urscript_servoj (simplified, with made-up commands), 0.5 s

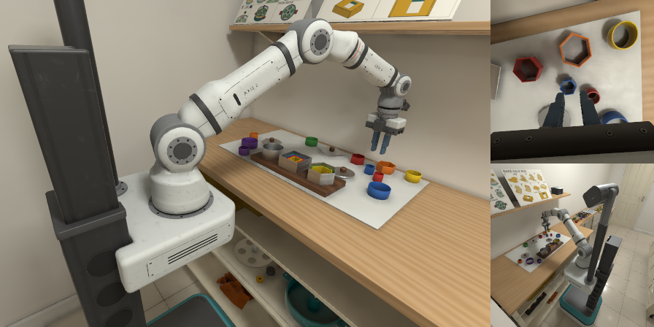R joints 16 50 63 1 64 -10, 733 -193 106, 6 -1 -100, -10 -99 0, 23. Torso joints 502. Base. Camera -187 -531 433, 59 68 -43, 77 -64 4
servoj([0.2821, 0.8778, 1.0932, 0.0091, 1.1144, -0.1822])
rq_move(202)
set_torso([0.502])
set_base([0.000, 0.000, 0.0000])

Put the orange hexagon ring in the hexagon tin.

servoj([0.2865, 1.1757, 0.6053, 0.0225, 1.2928, -0.3159])
